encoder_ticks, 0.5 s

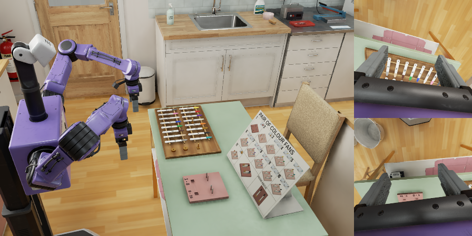R joints 150 32 57 124 -20 -85 94, 349 -84 1052, 0 0 -100, 0 100 0, 94. L joints 152 54 34 111 -31 -96 66, 458 290 1028, 0 0 -100, 0 100 0, 94. Torso joints 715. Base. Camera 280 -1137 1910, 23 79 -56, 96 -27 1
3754,2413,2697,3459,1816,1082,3114,94,3773,2664,2440,3309,1690,957,2804,94,715,0,0,2048

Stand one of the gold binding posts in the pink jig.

3742,2412,2692,3447,1811,1080,3104,94,3753,2649,2447,3291,1693,963,2795,94,715,26,0,2025
